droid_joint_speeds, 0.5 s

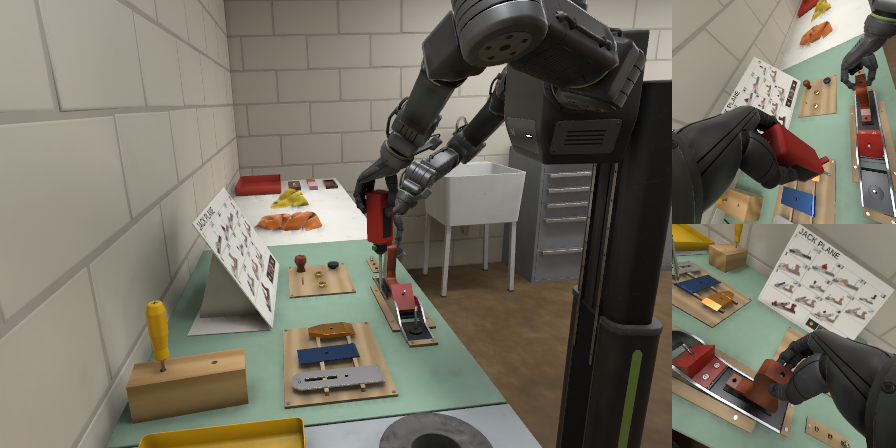R joints 21 56 -60 123 20 -52 64, 401 -147 981, -5 22 -97, 98 19 -1, 19, tips 12 23 105, 20 55 105, 5 55 105, -9 36 47, -18 35 43. L joints 112 47 -129 132 48 -40 68, 426 95 1138, -2 -2 -100, -79 61 0, 35, tips 5 -15 104, 19 -61 105, 5 -64 105, -11 -63 103, -24 -58 92. Torso joints 922. Base. Camera 427 993 1357, 10 -96 -27, -100 -9 -3

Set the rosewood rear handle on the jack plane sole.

[0.01, -0.01, -0.05, -0.05, -0.04, 0.05, 0.03, 0.94, 0.000, 0.000, 0.000, 0.000, 0.000, 0.000, 0.000, 0.000, 0.000, 0.000, 0.000, 0.000, 0.000, 0.000, 0.000, 0.00, 0.00, 0.00, 0.00, 0.00, 0.00, 0.00, 0.76, 0.000, 0.000, 0.000, 0.000, 0.000, 0.000, 0.000, 0.000, 0.000, 0.000, 0.000, 0.000, 0.000, 0.000, 0.000, 0.000, 0.000, 0.000, 0.000]
